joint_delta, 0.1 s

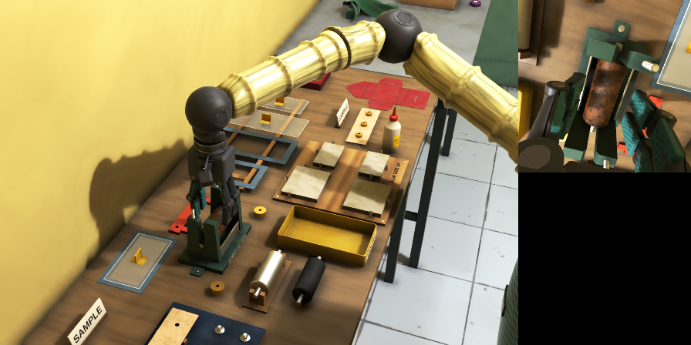R joints 113 25 75 89 112 86 -29, 780 1 99, 0 1 -100, 100 0 0, 56. Torso joints 441. Camera 311 946 931, 30 -76 -58, -93 -37 0

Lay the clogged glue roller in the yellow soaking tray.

R486502489513483478508500
